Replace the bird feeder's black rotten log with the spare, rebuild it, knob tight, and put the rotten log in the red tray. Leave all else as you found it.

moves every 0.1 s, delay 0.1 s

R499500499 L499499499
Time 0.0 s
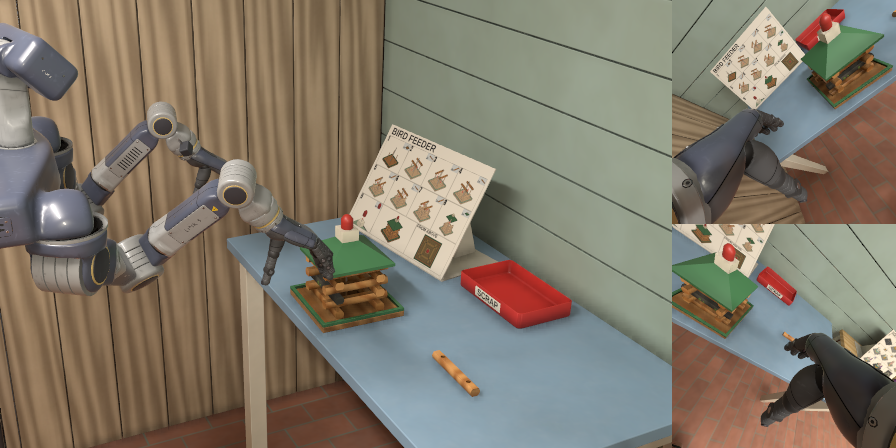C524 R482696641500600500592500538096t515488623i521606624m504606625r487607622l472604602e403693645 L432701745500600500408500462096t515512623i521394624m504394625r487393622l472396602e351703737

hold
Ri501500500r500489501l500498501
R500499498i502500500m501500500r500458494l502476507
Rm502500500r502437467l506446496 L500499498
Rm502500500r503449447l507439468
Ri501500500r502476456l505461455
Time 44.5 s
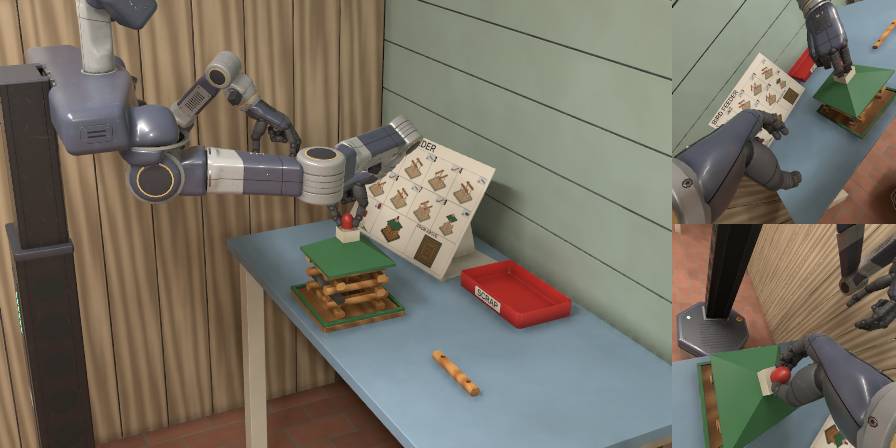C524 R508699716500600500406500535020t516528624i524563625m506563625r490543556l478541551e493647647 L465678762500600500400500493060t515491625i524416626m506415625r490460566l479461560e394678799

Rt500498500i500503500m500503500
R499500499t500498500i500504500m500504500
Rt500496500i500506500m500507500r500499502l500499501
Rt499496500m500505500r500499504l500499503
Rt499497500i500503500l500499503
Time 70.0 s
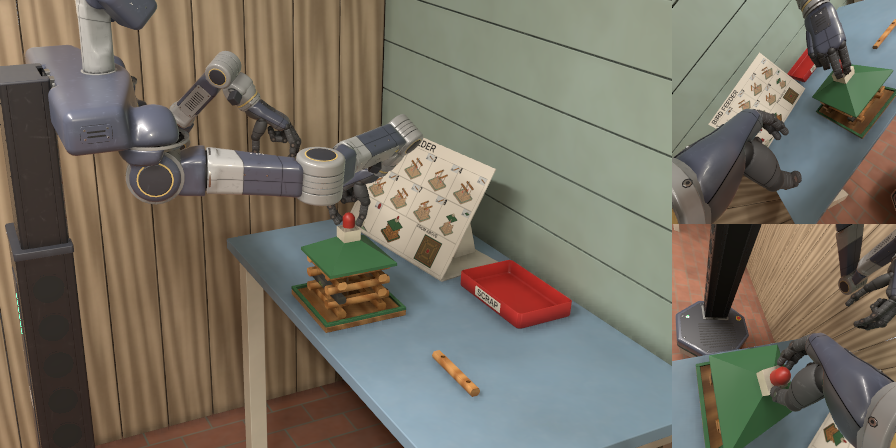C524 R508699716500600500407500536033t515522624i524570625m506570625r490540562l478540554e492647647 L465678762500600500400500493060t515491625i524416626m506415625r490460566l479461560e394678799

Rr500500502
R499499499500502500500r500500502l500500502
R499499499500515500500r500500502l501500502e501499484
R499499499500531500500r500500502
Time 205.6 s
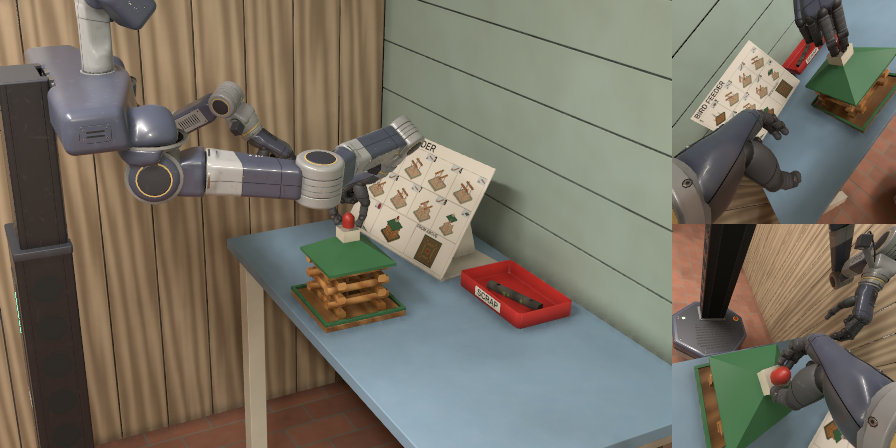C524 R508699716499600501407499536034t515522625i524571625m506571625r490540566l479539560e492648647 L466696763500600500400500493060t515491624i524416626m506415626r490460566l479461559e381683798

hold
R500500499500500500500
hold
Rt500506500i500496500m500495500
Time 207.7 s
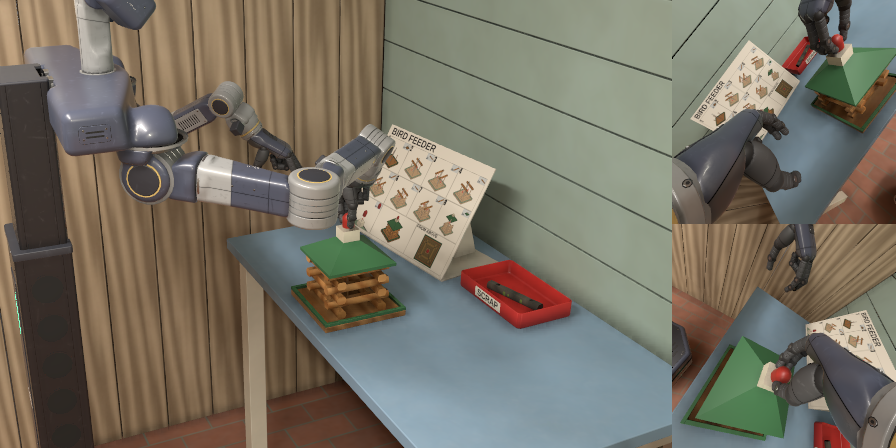C524 R508699715501600499487501599018t516531624i524563625m507565626r490540558l479540553e489645617 L465696763500600500400500493060t515491624i524416626m506415626r490460566l479461559e381683798

R500499499501538500500
R500499499500536500500r499501499l500501499e496460500
R500499499500534500500t502523492i498490497m499486494l500501499
R500500499500532500500t502525490i498488496m499485493r500502499e499477510
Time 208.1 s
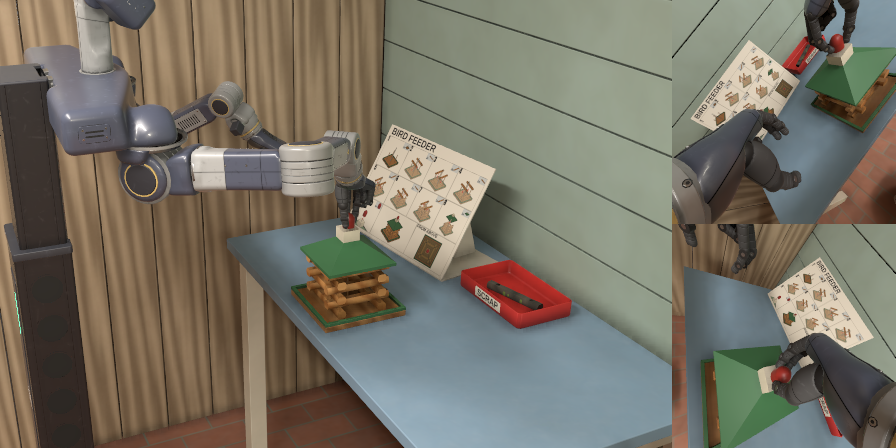C524 R508699715500600500534500594018t516531625i524563625m507565626r490541557l478541551e488632615 L465696763500600500400500493060t515491624i524416626m506415626r490460566l479461559e381683798

R500500499500533500500t502524491i498489496m499485494e502490512
R500500498500536500500t500517494i498492497m499488495
R500499499500538500500
R501499499500542500500
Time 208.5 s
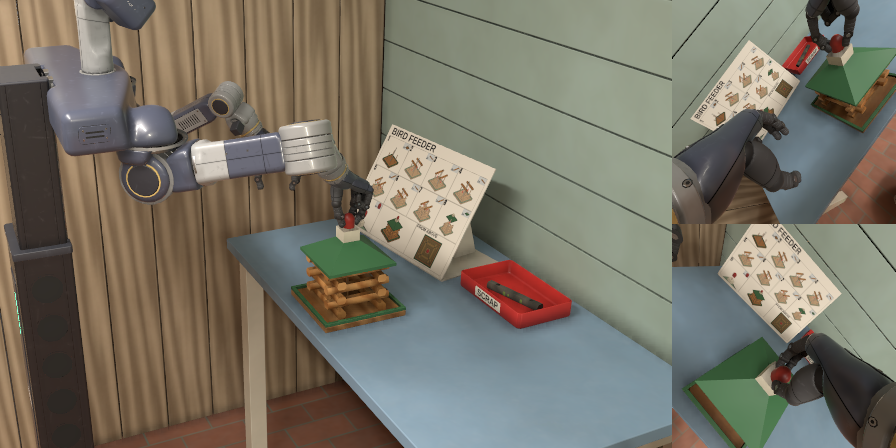C524 R508699716500600500581500559019t516531624i523564625m506565625r490543556l478542551e489624624 L465696763500600500400500493060t515491624i524416626m506415626r490460566l479461559e381683798

R500500499500548500500m500489496e506497544
R500499498500552499500t500518494i499492498
R500499498499553499500t500520494m500489496e502505552
R500499498499552500500t500518494
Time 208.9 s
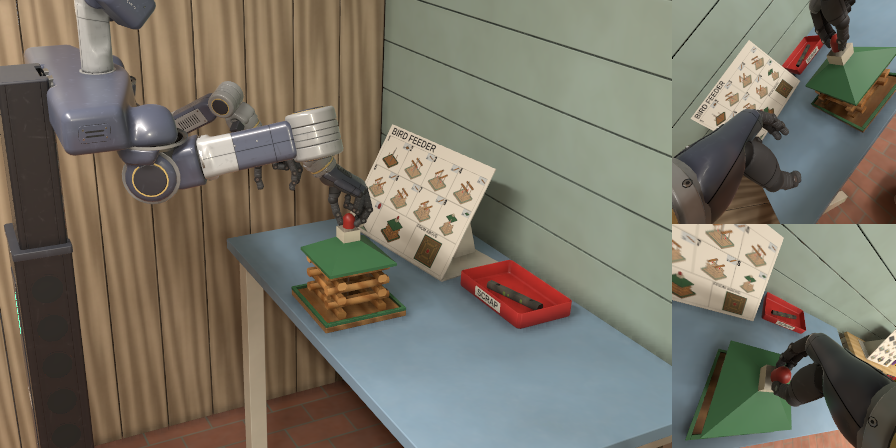C524 R509699716500600500599500488019t516530624i524563625m506565625r490543556l478542551e490625644 L465696763500600500400500493060t515491624i524416626m506415626r490460566l479461559e381683798

R499499498500552500500t500520494e496512547
R499499498500550500500t500522492i499491497m500487494
R499500497499544500500t501525491i499490497m499486494e493509534
R498499497499531500500t501526490i498489496e493500525
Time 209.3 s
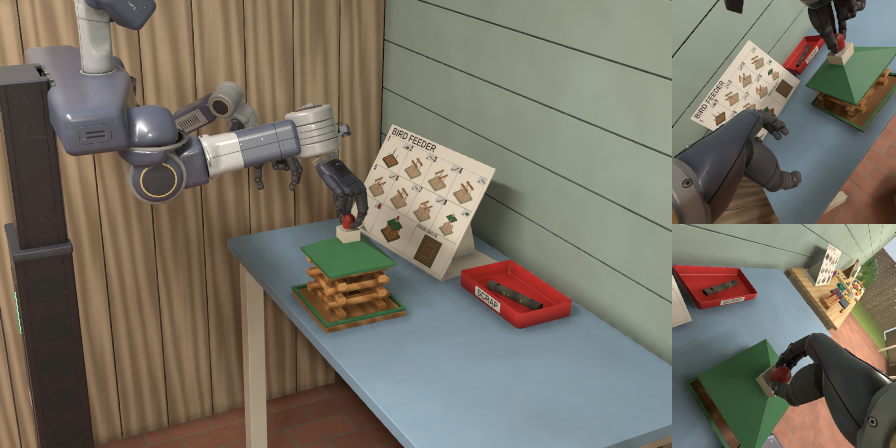C524 R509699716500600500565500424018t516530624i524563625m507564625r490543556l478542551e488630661 L466696763500600500400500493060t515491624i524416626m506415626r490460566l479461559e381683798

R498499498500514500500
Rt501525491m500485494
Rt500518495i499493498m500488495
Rt500520494i499492498
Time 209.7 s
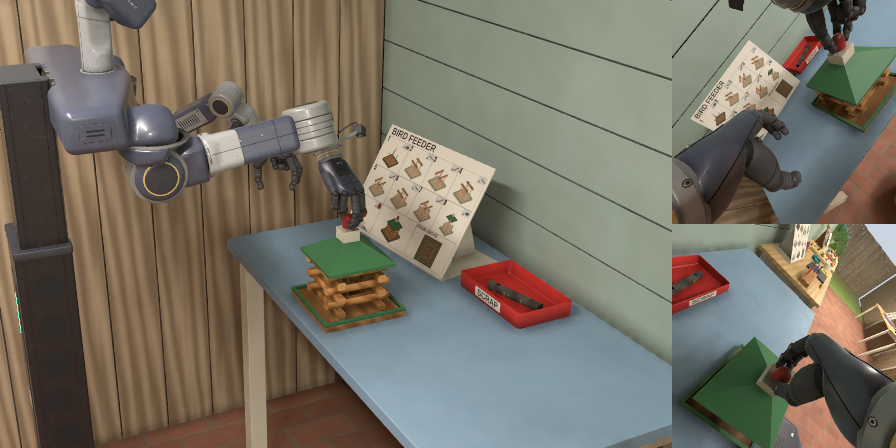C524 R509699716500600500555500416018t516531624i524563625m506564625r490543556l478542551e487629664 L466696763500600500400500493060t515491624i524416626m506415626r490460566l479461559e381683798

Rt500511497i499496499m500494498
Rt500501500i499500500m500499500
Rt500499500i500501500m500501500
R499500498500500500500t500497500i500502500m500502500
Rt500497499i500503499m500504499
Rt499494499i500506499m500506499r500499502l500499501
Ri500506500m500504500r500497503l501497503
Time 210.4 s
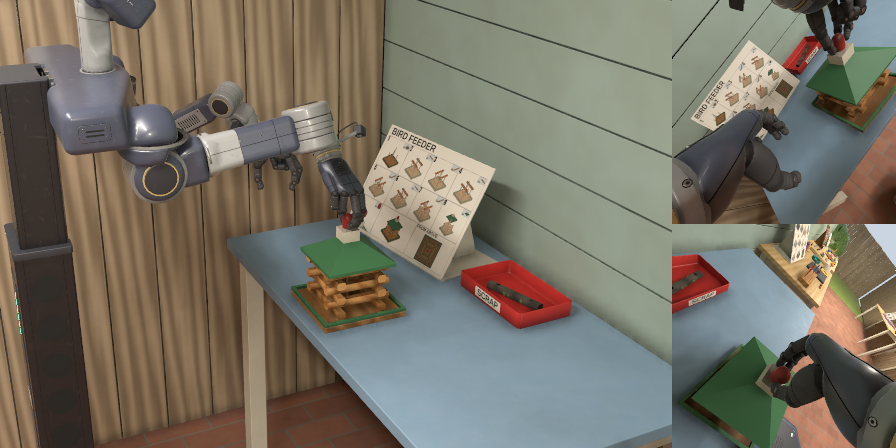C524 R508699715500600500555500416026t516527624i524567625m506568625r490543556l478542551e487629664 L465696763500600500400500493060t515491624i524416626m506415626r490460566l479461559e381683798

Ri500503501r500498506l500499504
Rr500499504l500499503
Rr500500503l500501504
R499499499500491500500r500500502l501499504
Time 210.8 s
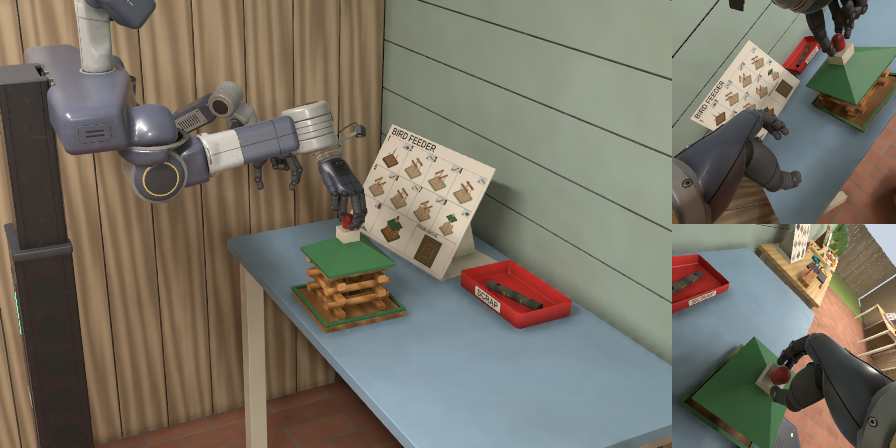C524 R508699715500600500555500416034t515522624i524571625m506571626r490540561l478540555e487629664 L465696763500600500400500493060t515491624i524416626m506415626r490460566l479461559e381683798

R499499499500475500500r500500502l501499504e502489486
R499499498500462500500m501500500r500500502
R499499498500453500500r500500502e504484466
R499498498501449500500r500500502
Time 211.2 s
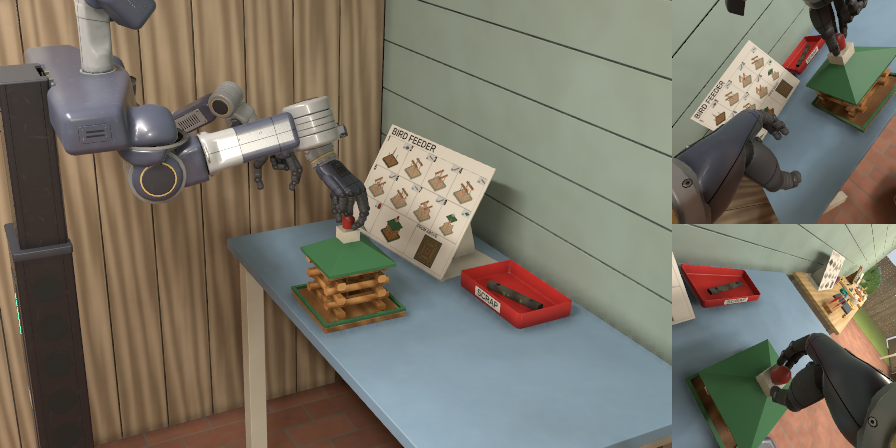C524 R508699716500600499585500447034t515522624i524571626m506571626r490540564l479539559e488625658 L465696763500600500400500493060t515491624i524416626m506415626r490460566l479461559e381683798

R499499498501448500500e502489453
R499499499501448500500
R499499499500448500500e498498450
R499499498500451500500e495499454
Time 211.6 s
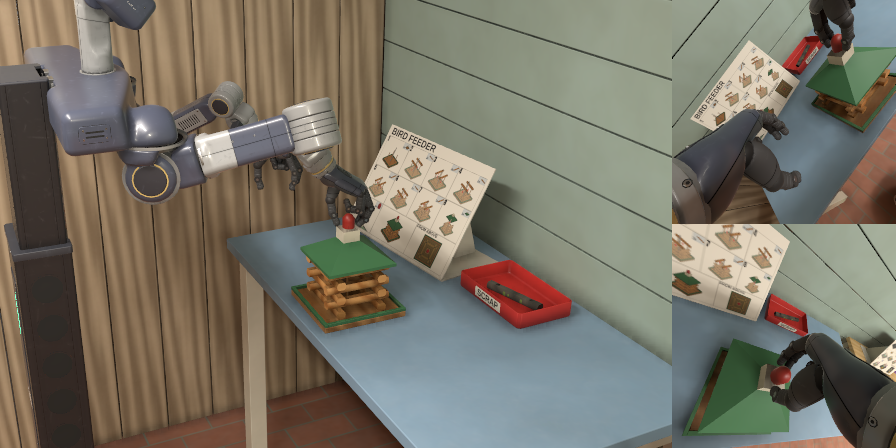C524 R508699715500600499595500533034t515522624i524571626m507571626r491540565l479539559e489620633 L466696763500600500400500493060t515491624i524416626m506415626r490460566l479461559e381683798

R499499498501457501500
R499499499501461501500e495506470
R501499499501464500500
R501499499501467500500
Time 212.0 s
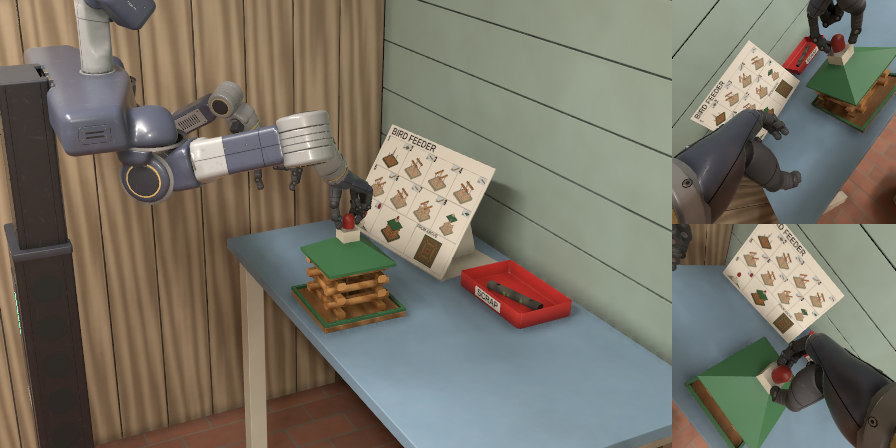C524 R508699715500600498563501577034t515522624i524571626m507571626r491540565l479539559e487621621 L466696763500600500400500493060t515491624i524416626m506415626r490460566l479461559e381683798

R501499500501468500500
R501499500501467500500
R500499499500466500500
R500500499500464500500
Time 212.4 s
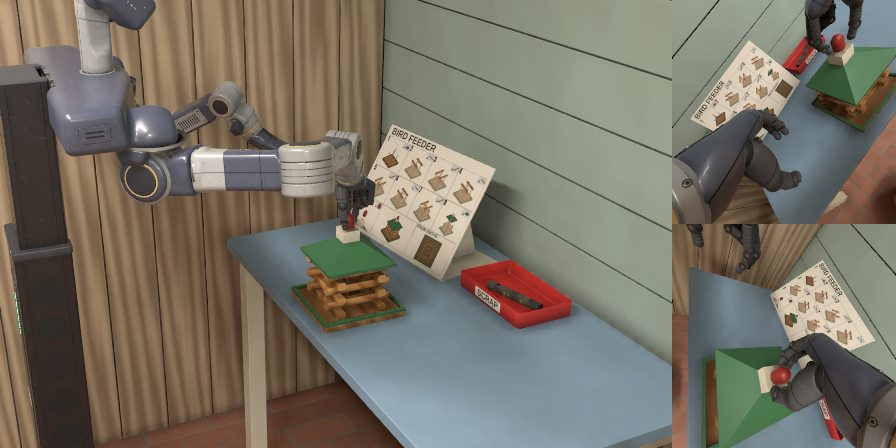C524 R508699715500600499513500599034t515522624i524571626m507571626r491540565l479539559e488636614 L466696763500600500400500493060t515491624i524416626m506415626r490460566l479461559e381683798

R500500499500460500500
R500500499500454500500e508525529
R499500500500450500500
R499500500500448499500e509506552
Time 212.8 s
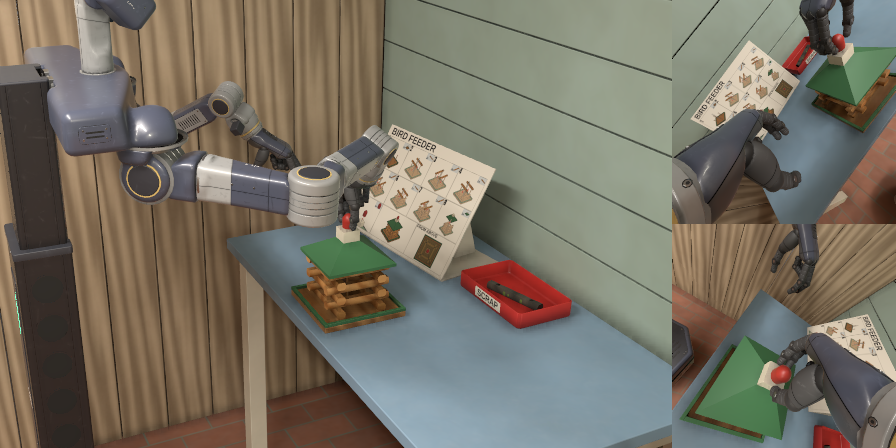C524 R509699714500600500457500590034t515522624i524571626m507571626r491540565l479539559e490647620 L466696763500600500400500493060t515491624i524416626m506415626r490460566l479461559e381683798

R499500500500451499500
R500499500499456499500
R499499500499468500500e500492544
R499498499499485499500
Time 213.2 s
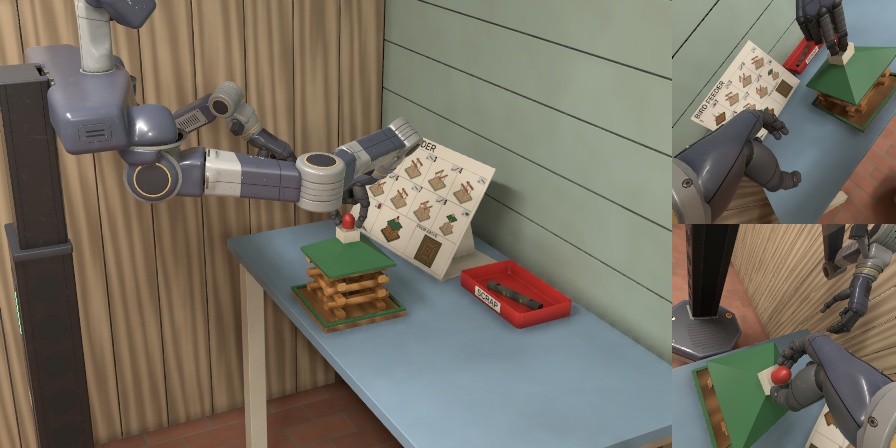C524 R508699715499600500408499538034t515522624i524571626m507571626r491540565l479539559e492647645 L466696763500600500400500493060t515491624i524416626m506415626r490460566l479461559e381683798

R500499498
hold
R500500499500500500500
hold
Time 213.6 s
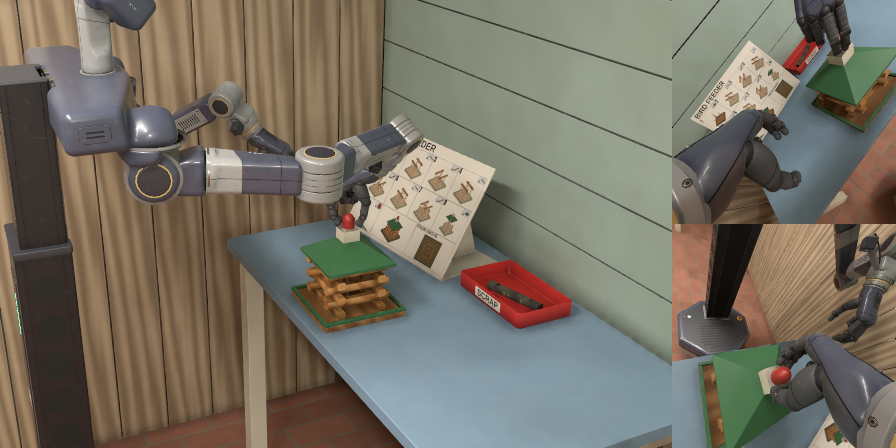C524 R509699715500600500406500535034t515522624i524571626m507571626r491540565l479539559e492646647 L465696763500600500400501493060t515491624i524416626m506415626r490460566l479461559e381683798

hold
R498500500t500504501i500494500m500494500
hold
Rt500504500i500494500m500494500
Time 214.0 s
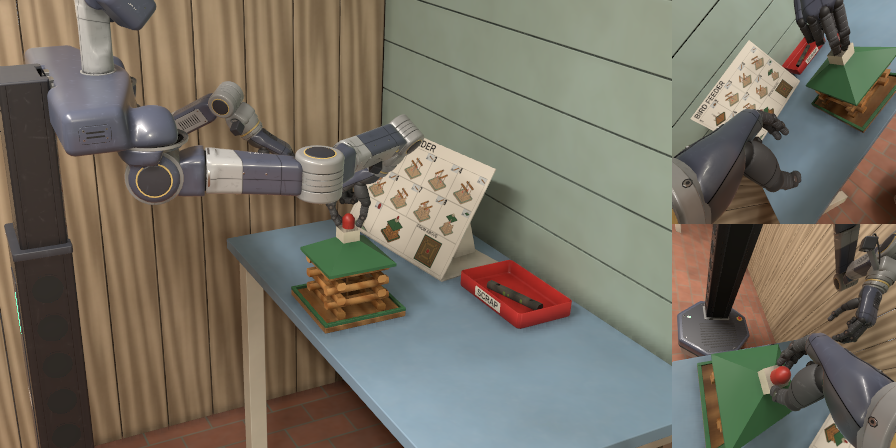C524 R509699715500600500406500535027t516525625i524566626m507567626r491540565l479539559e492646647 L465696763500600500400500493060t515491624i524416626m506415626r490460566l479461559e381683798

Rt499506500i500494500m500494500
Rt499506500i500496500m500499500
Rt500502500i500500499
Rt501509497i499494498m499494497l500500499
Rt502517494i498490497m499489496r500500497l500500498
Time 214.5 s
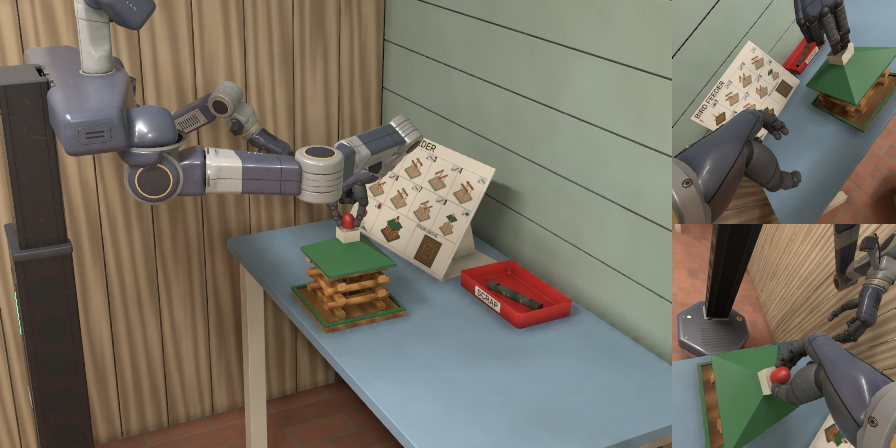C524 R509699715500600500406500535022t515528625i524564626m507566626r491540565l479539559e492646647 L465696763500600500400500493060t515491624i524416626m506415626r490460566l479461559e381683798

Rt502517494i498489497m499488495l501500497
R499499499500502500500m500489496
R499499499500516500500t501517495r500500497l501501497
R499499498500532500500
R499499498500544500500t501519494i499490497r499500497l500500498e498504451
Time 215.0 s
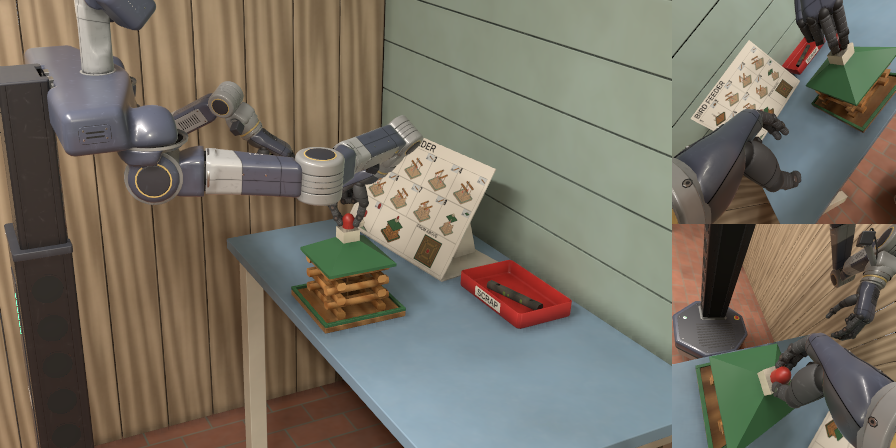C524 R508699715500600499410500544019t516529624i524562625m506564625r491540562l479539556e492647643 L465696763500600500400500493060t515491624i524416626m506415626r490460566l479461559e381683798

R499499498500550500500t502521493i498489496m499488495r499500497l500500498
R499499498500551499500t503524492i498488496m499487495l500500498e492493452
R499499498501550499500t504525491i497487496m499486494r500501498l500501498e491481459
R499499498501545500500r500501498e492468472
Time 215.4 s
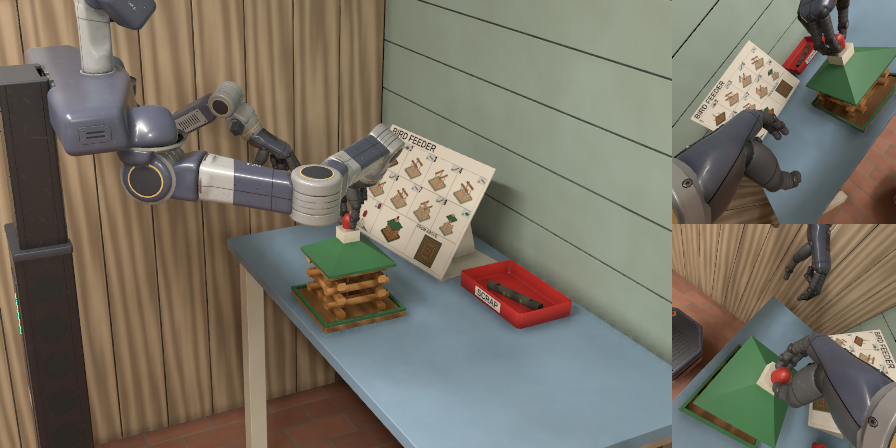C524 R508699715500600499460501592019t514529624i524562625m506564626r490540559l479540553e491647622 L465696763500600500400500493060t515491624i524416626m506415626r490460566l479461559e381683798

R499499498501540500500t504524491l500501499
R499499499500537500500
R498499499500534500500r500501499l500501499
R498499499500532500500e497467511
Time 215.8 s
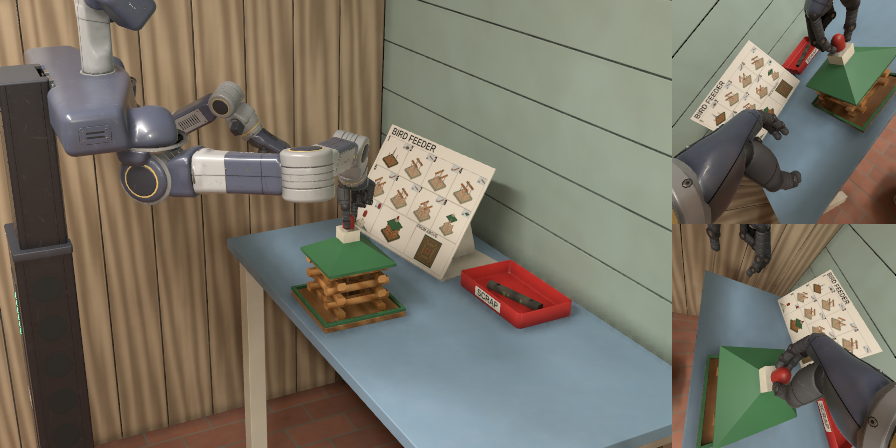C524 R508699715500600500522500598018t515530624i524562626m506564625r490541557l478541552e488632615 L466696763500600500400500493060t515491624i524416626m506415626r490460566l479461559e381683798

R498499498499531500500e501488511
R498499499499533500500i498486495r500502499e504499514
R498499499499537500500
R498499500499539499500
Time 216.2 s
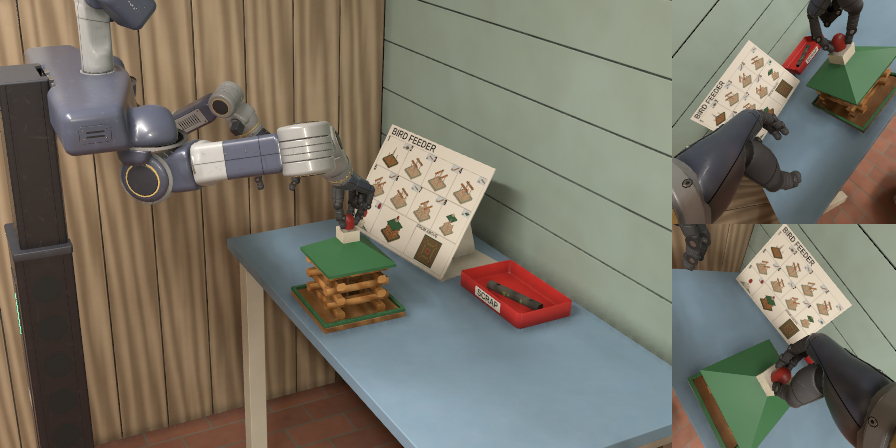C524 R508699715499600500565500576018t515530624i524562626m506564626r490542556l478542551e487624619 L466696763500600500400500493060t515491624i524416626m506415626r490460566l479461559e381683798

R499499500499544499500e507497540
R499499500499550500500
R499499500499552500500e504504554
R499499500499553499500
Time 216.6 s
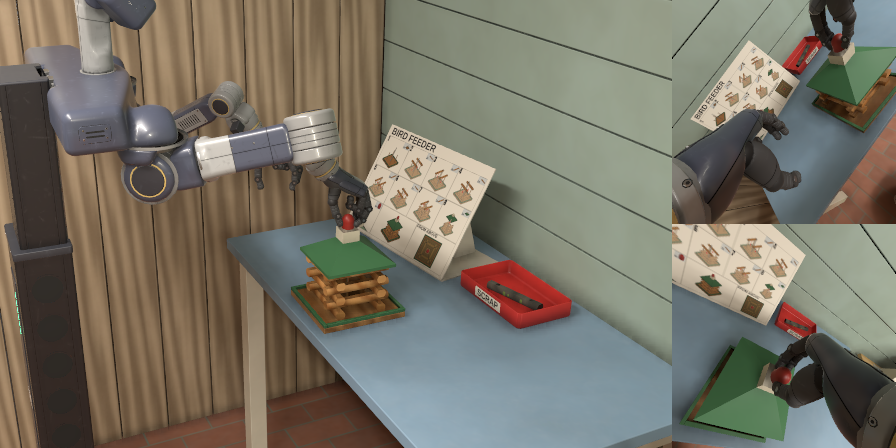C524 R508699715499600500598501520018t515530624i524562626m506564625r490543556l478542551e490623634 L466696763500600500400500493060t515491624i524416626m506415626r490460566l479461559e381683798

R499499500499553499500e498511552
R499499501499552500500
R499499501499548500500e494514540
R498499500499541500500e492505533
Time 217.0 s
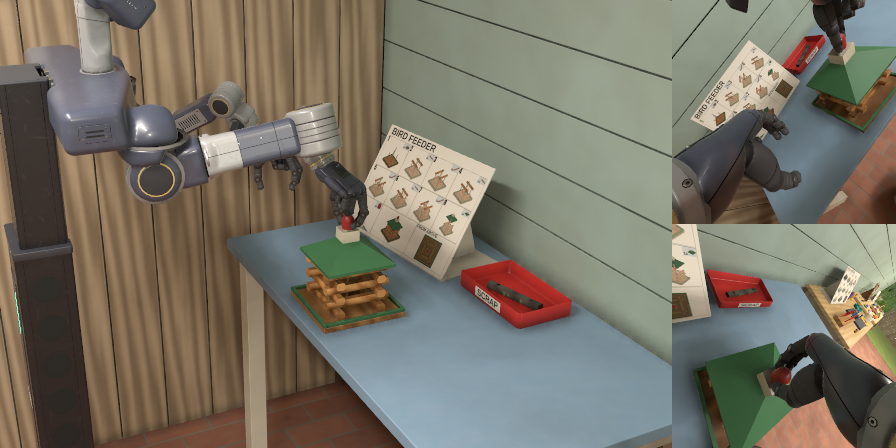C524 R508699715500600500578500437018t514530624i524562625m506564625r490543556l478542551e489629658 L465696763500600500400500493060t515491624i524416626m506415626r490460566l479461559e381683798

R498499500499525500500e493498521
R498499500500509501500
hold
R498499500500500500500
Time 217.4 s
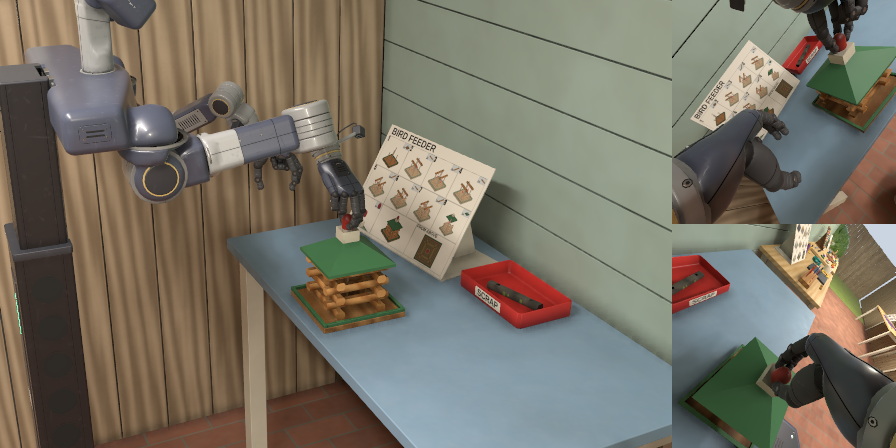C524 R508699715500600500555500417018t515530624i524562625m506564625r490543556l478542551e487629663 L466696763500600500400500493060t515491624i524416626m506415626r490460566l479461559e381683798

hold
Rt503519494i498489496m500489496
Rt501507498i499496499m500496499
Rt500499500i500501500m500501500
Rt500498500i500502500m500502500
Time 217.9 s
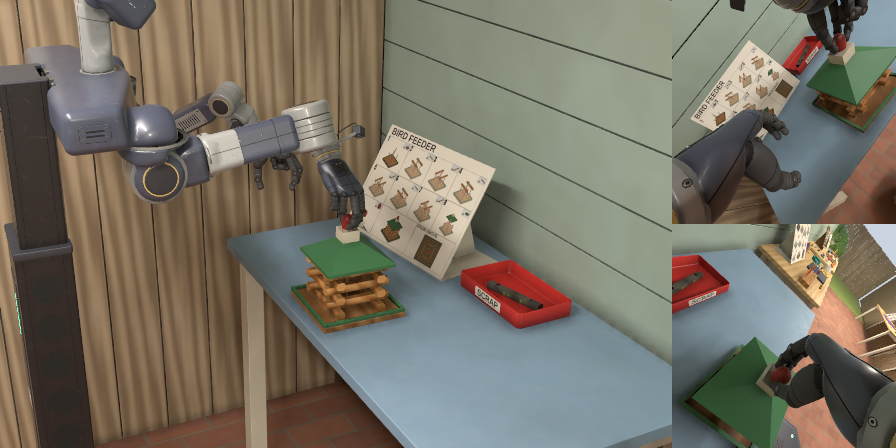C524 R508699715501600500555499417019t515530624i524562626m506564626r490543556l478542551e487629664 L466696763500600500400500493060t515491624i524416626m506415626r490460566l479461559e381683798

Rt500497500i500503500m500503500
Rt500496500i500503500m500503500
Rt500495500i499507499m500505499r500499502l501498502
Ri499507499r500498506l501498505
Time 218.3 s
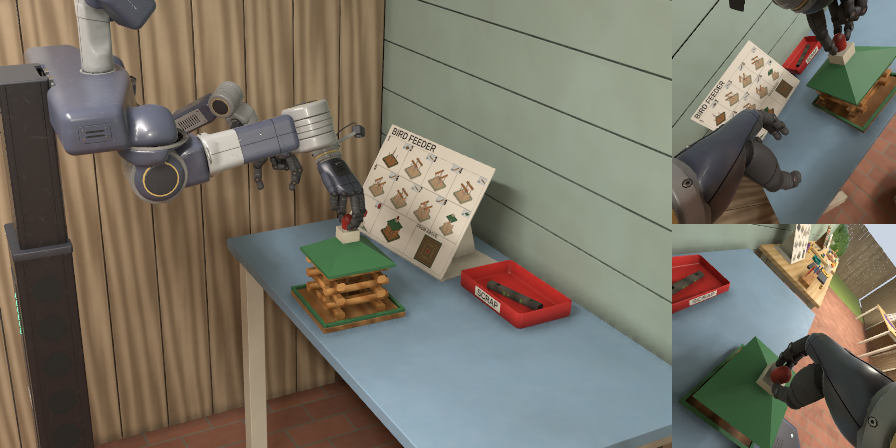C524 R508699716500600500556500417027t515526624i525567626m506569626r490543556l478541551e487629664 L465696763500600500400500493060t515491624i524416626m506415626r490460566l479461559e381683798

Ri499504499m500502499r500498504l500499504
Ri500501500r500497504l500499503
Ri500499500r500499505l500500502
R500499499
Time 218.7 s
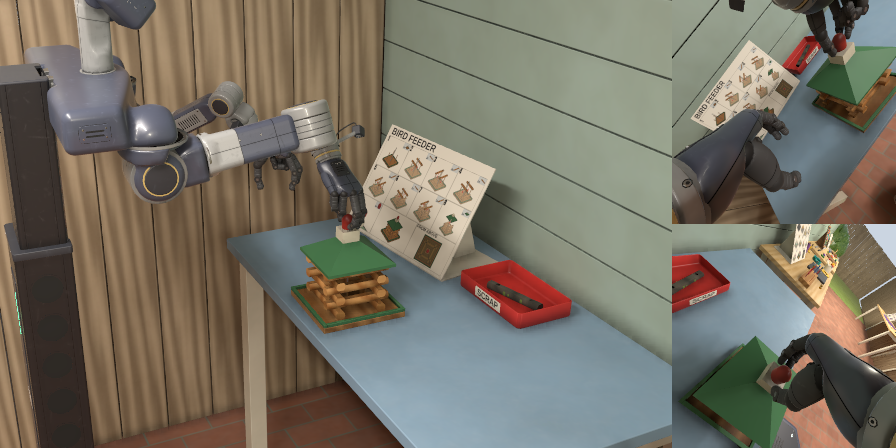C524 R508699716500600500556500417034t515523624i524572625m506572625r490540561l478539556e487629664 L465696763500600500400500493060t515491624i524416626m506415626r490460566l479461559e381683798

R500499499500498500500l500500502
R499499499500485500500r500500502
R499499498500470500500l500500502e503488481
R499499498501458500500
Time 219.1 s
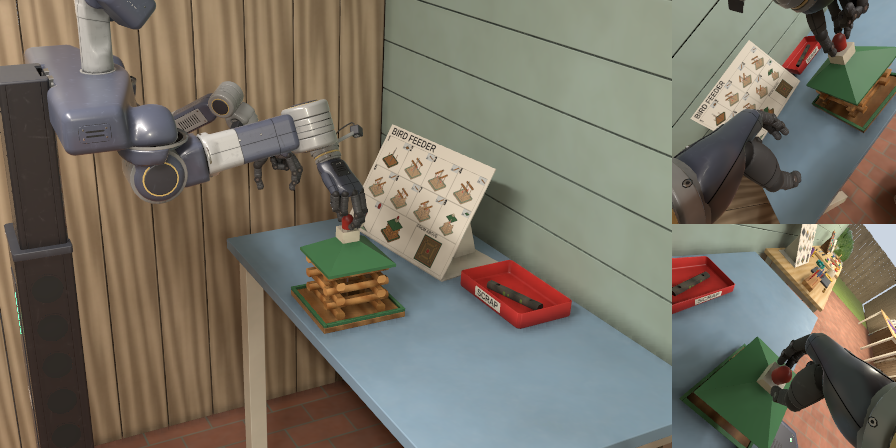C524 R508699716500600499563499422034t515523624i524572625m506572625r490540565l478539558e488628662 L465696763500600500400500493060t515491624i524416626m506415626r490460566l479461559e381683798

R499499498501451500500e504484463
R499499498500448500500l501500501
R499500498500448500500e501490453
R499500499501448501500
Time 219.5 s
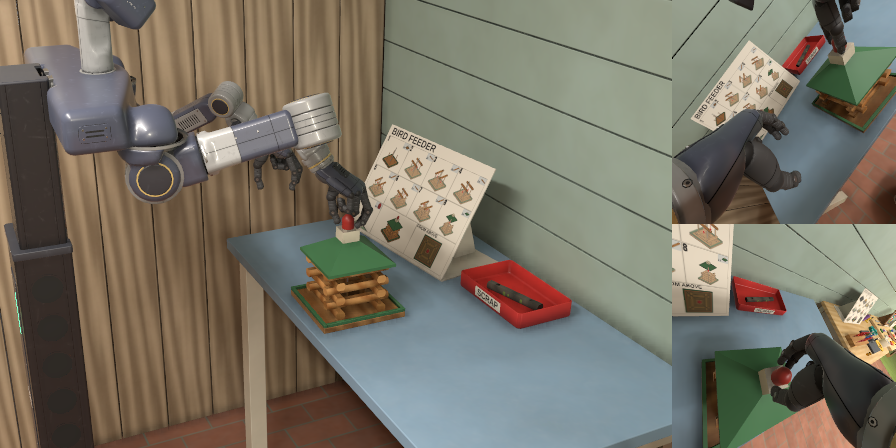C524 R508699715500600499600500492034t515523624i524572625m506572625r490540566l479539559e489620642 L465696763500600500400500493060t515491624i524416626m506415626r490460566l479461559e381683798

R500499499501449500500e496498451
R500499499501454500500
R499499499500459500500e495503467
R499499499501462501500
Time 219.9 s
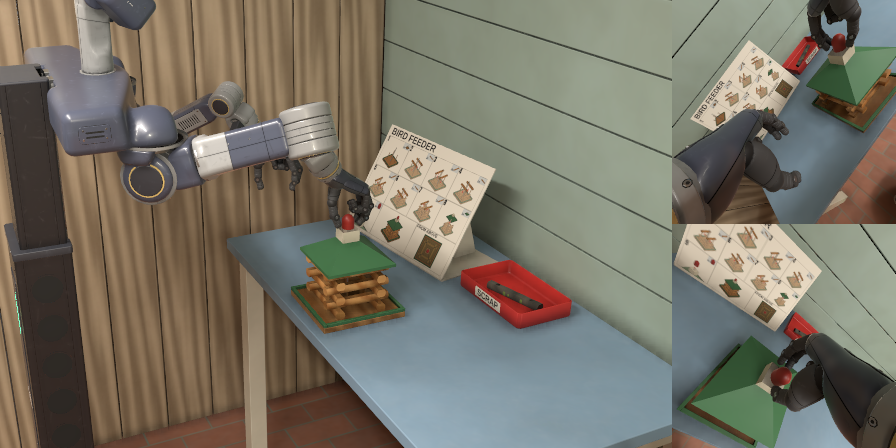C524 R508699715500600499584501555034t515523624i524572625m506572625r490540566l479539560e488620627 L466696763500600500400500493060t515491624i524416626m506415626r490460566l479461559e381683798

R501499499501465501500
R501499500501468500500
R500499500501468500500
R500499499501466500500
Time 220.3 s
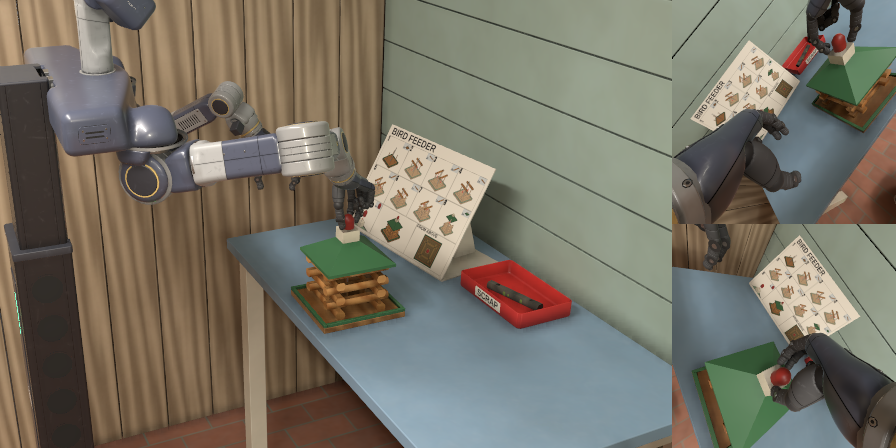C524 R508699715500600499538501592034t515523624i524572625m506572625r490540566l479539560e488629615 L466696763500600500400500493060t515491624i524416626m506415626r490460566l479461559e381683798

R500500499500465500500
R500500499500463500500
R499500500500458500500e507530522
R499500500500452499500
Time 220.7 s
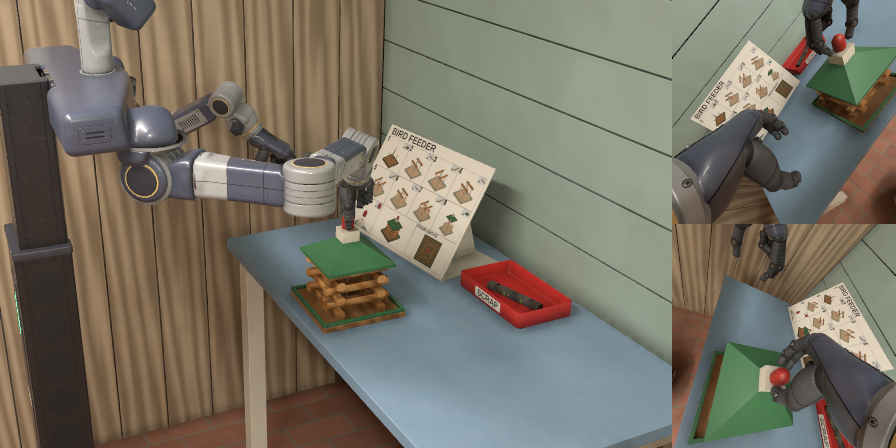C524 R508699715500600500493500600034t515523624i524572625m506572625r490540566l479539560e489642616 L466696763500600500400500493060t515491624i524416626m506415626r490460566l479461559e381683798

R499500500500449499500e509510545
R499500500500449500500
R500499500500453500500
R499500500500459500500e500494551
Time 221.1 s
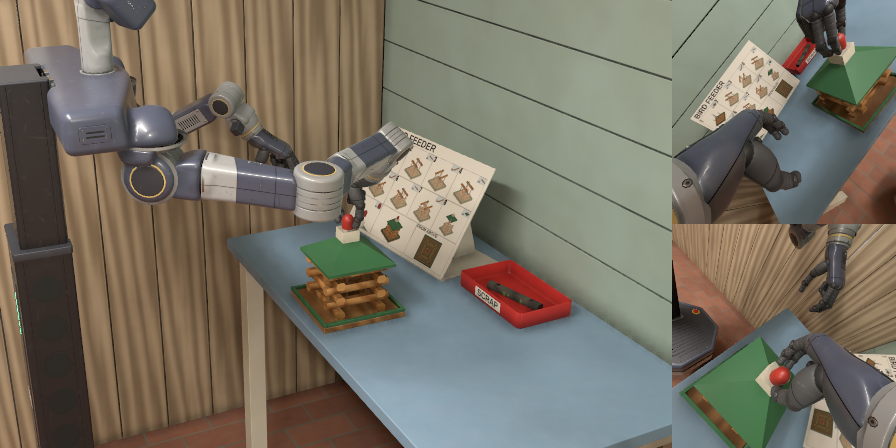C524 R508699715499600500422499562034t515523624i524572625m506572625r490540566l479539560e492649639 L466696763500600500400500493060t515491624i524416626m506415626r490460566l479461559e381683798

R499499499499475499500
R499498499499491499500
hold
R500500498
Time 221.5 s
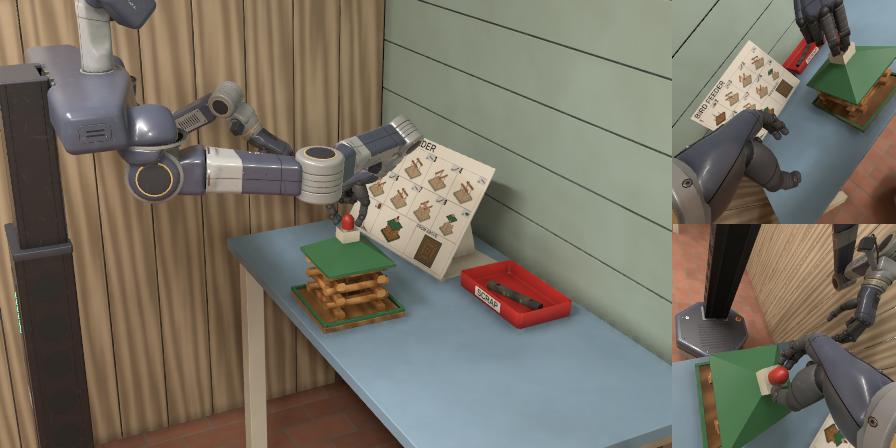C524 R508699715499600500406499535034t515523624i524572625m506572625r490540566l479539560e492647647 L465696763500600500400500493060t515491624i524416626m506415626r490460566l479461559e381683798

R500500498500500499500t500502500i500498500m501497500
R499500498t500504500i500497500m501496500
R498500497500499499500m500496500
R498500497t500503500i500497500m500496500
